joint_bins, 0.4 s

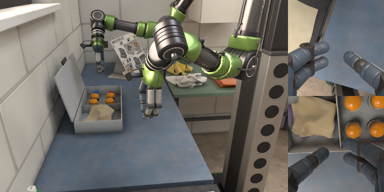R joints 1 26 76 46 -100 98, 625 -138 236, 0 9 -100, 1 -100 -9, 18, tips 0 -18 145, 12 17 146, -12 17 146. L joints 35 2 114 48 -115 92, 445 366 261, 14 0 -99, 29 -96 4, 19, tips 0 19 145, 12 -17 146, -12 -17 146. Torso joints 792. Base. Camera 498 1004 594, -7 -91 -41, -100 8 -1

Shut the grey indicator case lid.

128 128 130 127 128 126 38 128 127 128 128 129 128 128 129 128 128 128 128 128 128 128 38 128 128 128 128 128 128 128 128 128 128 128 128 128
